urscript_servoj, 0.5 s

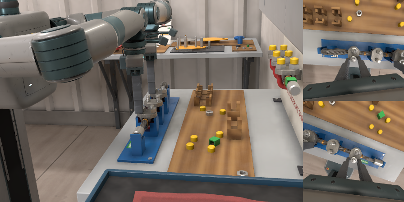R joints 97 27 -86 116 -82 93 -106, 502 -71 92, 0 0 -100, 27 -96 0, 32. L joints 97 34 -86 121 -81 94 -77, 491 119 91, 0 0 -100, 27 -96 0, 32. Torso joints 613. Camera 818 -1006 447, -27 91 -33, 96 26 -6
servoj([1.6868, 0.4760, -1.5047, 2.0319, -1.4258, 1.6313, -1.8465]) # right
rq_move(191) # right
servoj([1.6891, 0.5947, -1.5050, 2.1174, -1.4222, 1.6339, -1.3418]) # left
rq_move(191) # left
set_torso([0.613])

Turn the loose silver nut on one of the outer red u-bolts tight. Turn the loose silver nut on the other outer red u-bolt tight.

servoj([1.6659, 0.4772, -1.4794, 2.0343, -1.4391, 1.6588, -2.2703]) # right
rq_move(255) # right
servoj([1.6975, 0.5898, -1.5155, 2.1156, -1.4230, 1.6242, -0.9179]) # left
rq_move(255) # left
